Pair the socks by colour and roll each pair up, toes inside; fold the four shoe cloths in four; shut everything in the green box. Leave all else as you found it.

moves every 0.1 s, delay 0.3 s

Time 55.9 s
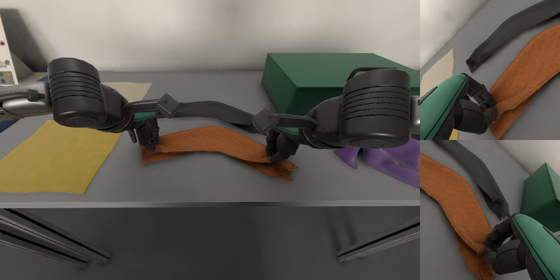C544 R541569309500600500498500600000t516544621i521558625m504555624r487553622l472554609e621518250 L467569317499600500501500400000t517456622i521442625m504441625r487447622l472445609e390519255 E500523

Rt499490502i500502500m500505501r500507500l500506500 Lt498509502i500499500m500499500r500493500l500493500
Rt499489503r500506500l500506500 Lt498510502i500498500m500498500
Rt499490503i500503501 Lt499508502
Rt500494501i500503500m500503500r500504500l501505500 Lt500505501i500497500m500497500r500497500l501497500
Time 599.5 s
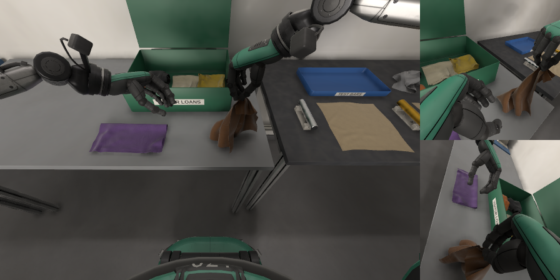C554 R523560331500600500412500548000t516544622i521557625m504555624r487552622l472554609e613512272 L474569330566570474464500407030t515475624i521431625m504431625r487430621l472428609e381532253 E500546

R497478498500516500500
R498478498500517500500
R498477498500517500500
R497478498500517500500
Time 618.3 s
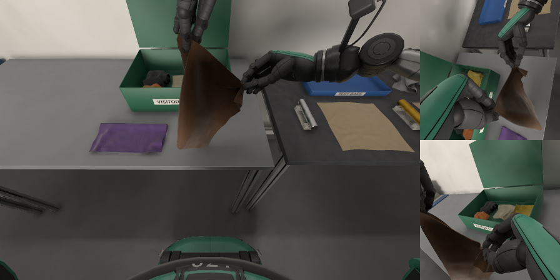C554 R526554331419554477473500596000t515544622i521556625m504554623r487552622l472554609e627525254 L494529327480597485436475427000t514461626i520450626m505451625r487453622l473452609e414503285 E500546

hold
hold
hold
hold
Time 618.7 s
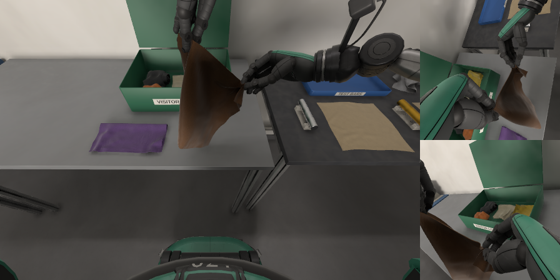C554 R526554331419554477473500596000t515544622i521556625m504554623r487552622l472554609e627525254 L494529327480597485436475427000t514461626i520450626m505451625r487453622l473452609e414503285 E500546

hold
hold
hold
hold
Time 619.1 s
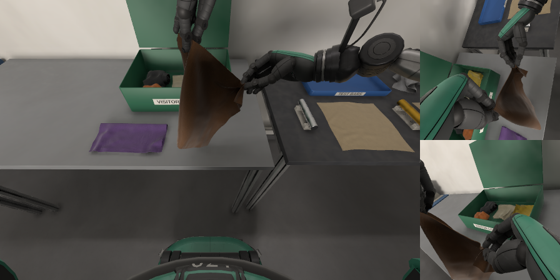C554 R526554331419554477473500596000t515544622i521556625m504554623r487552622l472554609e627525254 L494529327480597485436475427000t514461626i520450626m505451625r487453622l473452609e414503285 E500546

hold
hold
R494506500
R489512500i499493498
R490511500t501504499i499495499m500501501r500501500l500501500
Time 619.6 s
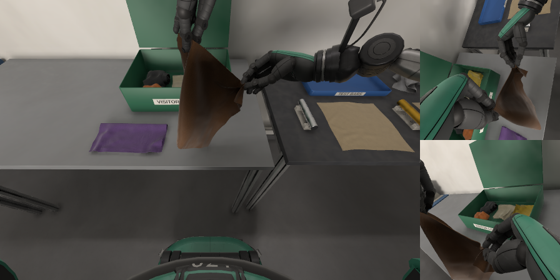C554 R526554331419554477473500596000t515544622i521556625m504554623r487552622l472554609e627525254 L494529327480597485436475427000t514461626i520450626m505451625r487453622l473452609e414503285 E500546

R494506501t500496501i499500500m500504501r500506500l500505500
R497503500t500489502i500505500m500507501r500508499l499508500
R497503500t500491502i500503500m500504501l500506500
R497503500t500488501i501508500m500507501r500509500l501508500
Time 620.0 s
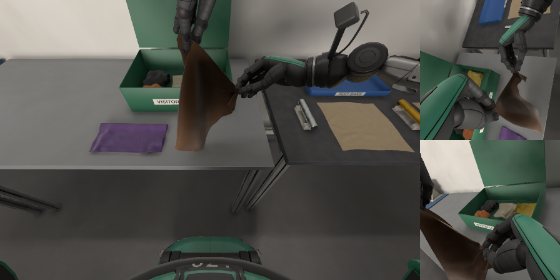C554 R522557331419554477473500596000t515544622i521556625m504554624r487552622l472554609e626525256 L494529327480597485436475427000t514461626i520450626m505451625r487453622l473452609e414503285 E500546

R498503500t500496500i500503500m500503500r500504500l501504500
R503502502500499501500t500494500i500505500m500505500r500506500l500506500
R509501503499497502500t500498500i500502500m500502500r500502500l500503500
R514501504499497503500t500496500i500503500m500504500r500503500l500504500
